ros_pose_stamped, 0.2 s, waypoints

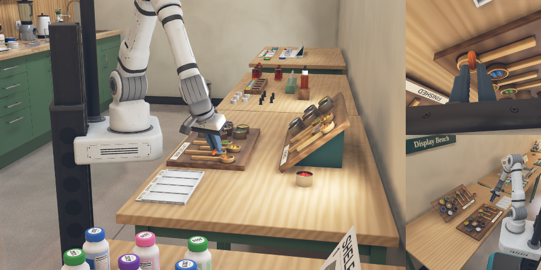R 316 -328 80, 34 37 -86, -74 68 0, 9. Base. Camera 58 -1883 541, 13 96 -26, 99 -14 -1
pose: {position: {x: 0.3164, y: -0.3280, z: 0.0802}, orientation: {x: -0.389, y: 0.884, z: 0.106, w: 0.238}}
gripper: {position: 0.0094}
base: {forward: 0.0000, left: 0.0000, turn_left: 0.000}

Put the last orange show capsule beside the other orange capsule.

pose: {position: {x: 0.3407, y: -0.3122, z: 0.0778}, orientation: {x: -0.478, y: 0.820, z: 0.158, w: 0.273}}
gripper: {position: 0.0092}
